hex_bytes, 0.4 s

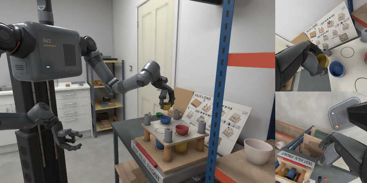R -281 387 684, 98 21 5, -21 98 -3, 38, tips 17 20 123, 26 74 125, 6 74 125, -13 40 66. L 155 252 823, 0 100 0, -77 0 -64, 46, tips 17 -14 124, 26 -75 124, 6 -77 125, -13 -42 57. Base. Camera 498, 0 21 98, 100 0 0

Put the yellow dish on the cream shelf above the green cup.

8008008008008008009B7800800800800800800800800800800800800BD177A8D17FD8108BEACC8108147FD8008008008008008007FF7F47F4800800800
